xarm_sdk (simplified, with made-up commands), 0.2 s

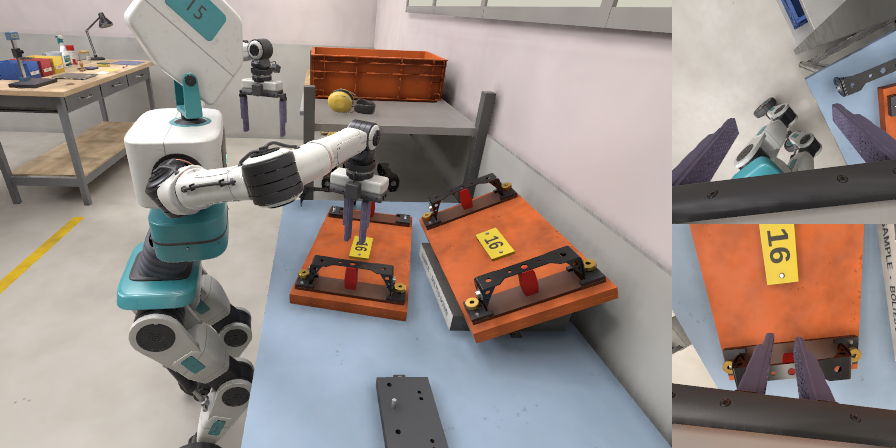R 453 -243 994, 0 1 -100, 79 -61 -1, 27. L 270 331 1109, 0 0 -100, 87 -50 0, 128. Base. Camera 202 -1081 1497, 21 86 -47, 98 -21 4
right.set_servo_cartesian([453.3, -242.8, 993.6, -179.6, -0.3, 52.2])
right.set_gripper_position(182)
left.set_servo_cartesian([269.7, 330.6, 1109.2, 180.0, 0.0, 59.9])
left.set_gripper_position(850)
base.move(0.0, 0.0, 0.0)

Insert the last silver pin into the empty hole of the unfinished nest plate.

right.set_servo_cartesian([449.9, -296.6, 993.8, -180.0, 0.3, 49.7])
left.set_servo_cartesian([269.7, 330.6, 1109.2, 180.0, -0.1, 59.9])
